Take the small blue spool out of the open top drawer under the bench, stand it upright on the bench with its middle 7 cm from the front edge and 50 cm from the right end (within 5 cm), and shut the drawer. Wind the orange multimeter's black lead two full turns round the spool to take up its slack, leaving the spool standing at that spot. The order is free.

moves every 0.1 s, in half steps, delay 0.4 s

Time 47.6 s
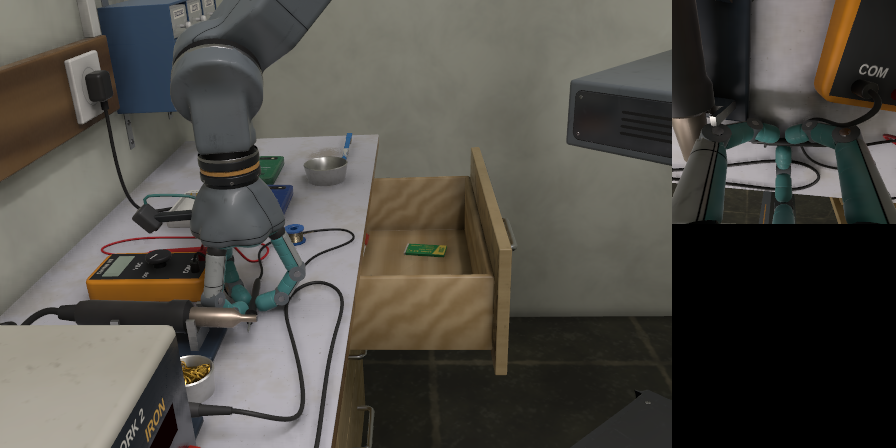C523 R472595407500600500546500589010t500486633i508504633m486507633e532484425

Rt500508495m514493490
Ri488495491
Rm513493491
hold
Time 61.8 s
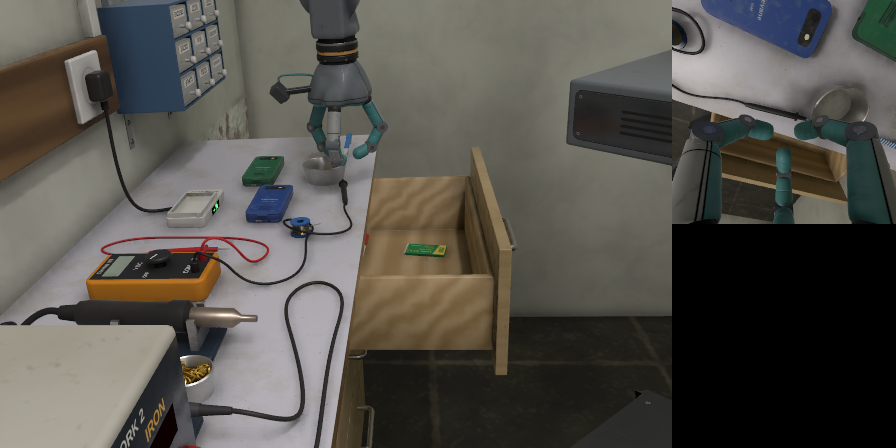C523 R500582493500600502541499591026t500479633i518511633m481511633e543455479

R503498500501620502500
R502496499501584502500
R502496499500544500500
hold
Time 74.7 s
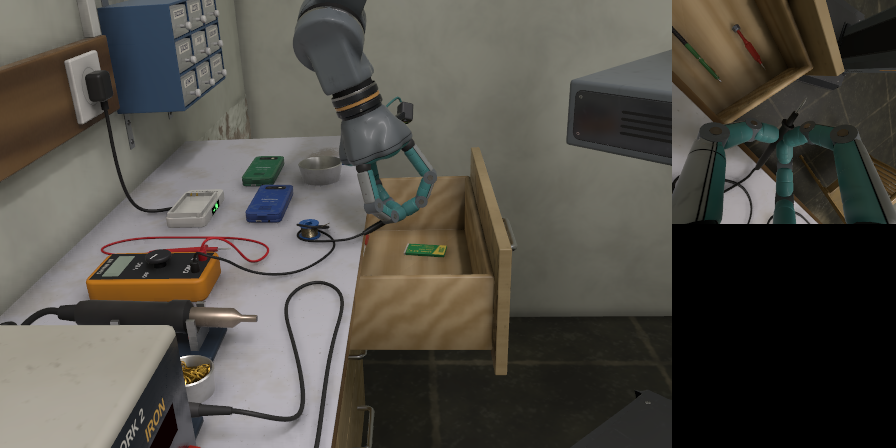C523 R519590455530595494544480413003t500485632i506504631m495504631e536460458

R502502529504480509500
R501500514
hold
hold
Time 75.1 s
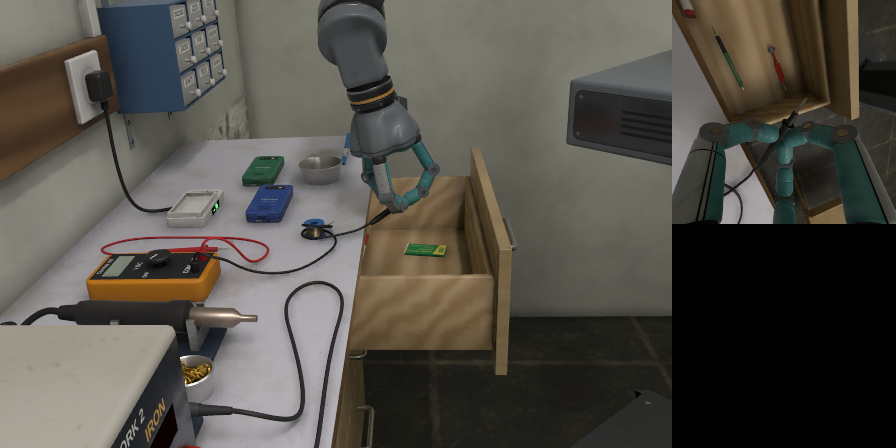C523 R519591466521598504566489426003t500485632i506504631m495504631e537457461

R494498509500496503500
R487500522500492503500
R474500539498486507500
R464502552497482510500
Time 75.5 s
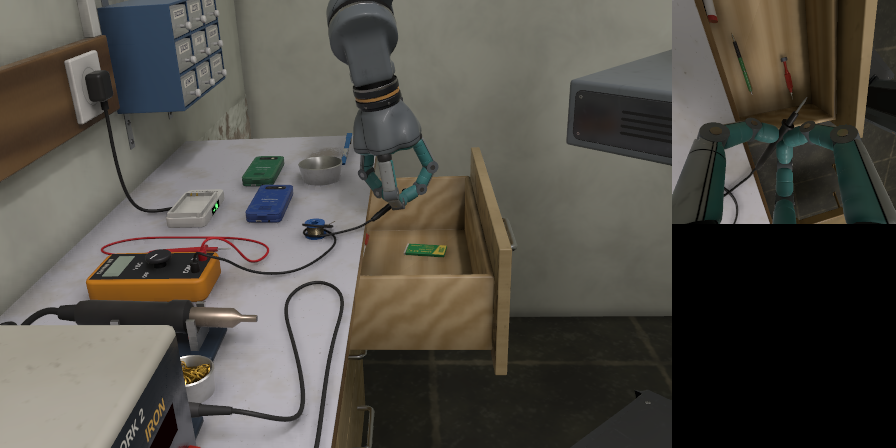C523 R519591469518598507571492430003t500485632i507504631m495504631e538457462

R455504556496478515500
R451506554496478515500
R449506545496480515500
R450504537495484514500
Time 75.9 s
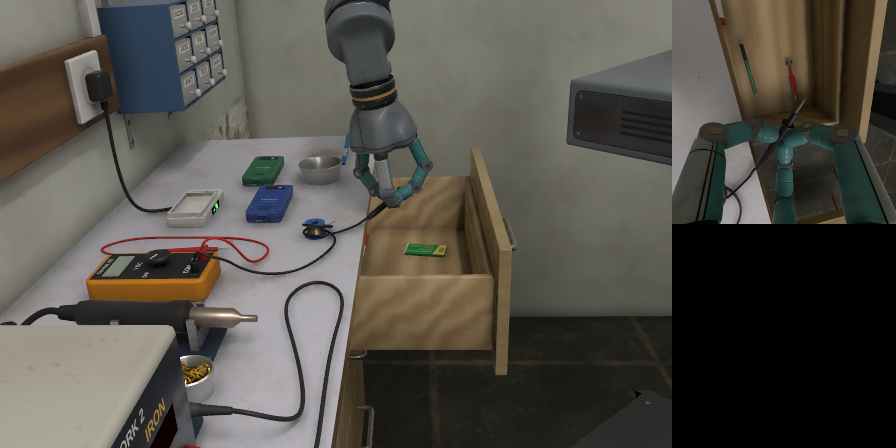C523 R516592473516599507575493434003t500485632i507504631m495504631e538458466

R456504528494488512500
R463504520494492509500
R474504515495496506500
R482500509496498505500
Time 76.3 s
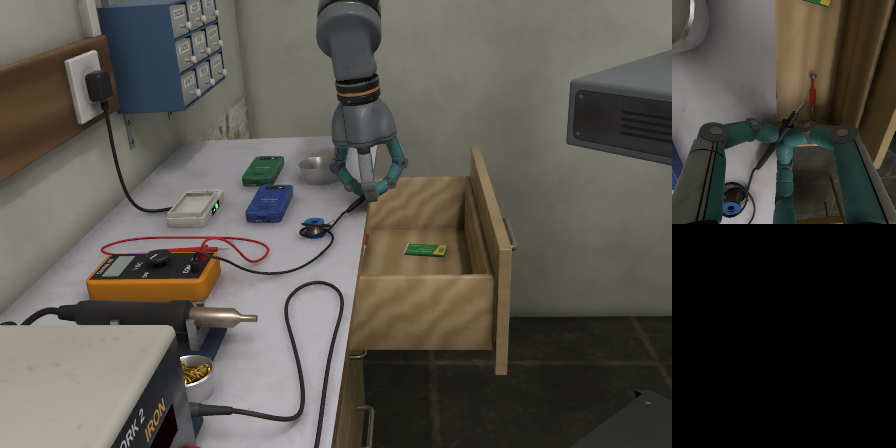C523 R507593482506600506583498444003t500485632i507504631m495504631e537460472

R491498504
hold
hold
hold
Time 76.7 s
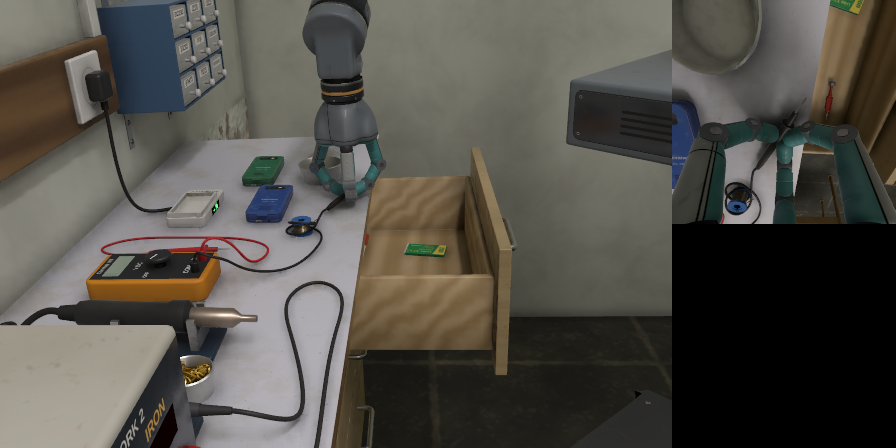C523 R501594485502600503585500448003t500485632i507504631m495504631e537462474

Rm511493490
Rt500507496i494496495m506496494
Rt500501498i503501499m496501498
Rt500496500i509505501m489505501
Rt500496500i510505502m488505501
Rt500496501i509504503m489505503
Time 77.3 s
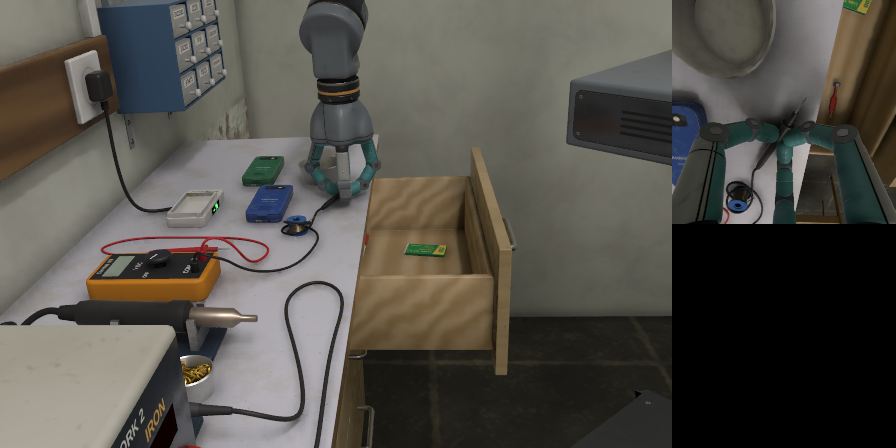C523 R499594485500600502586501448003t500485632i507504631m495504631e537463475

Ri504502501m495503501
Rt500499500m499501500
Rm501500500
Rt500501500
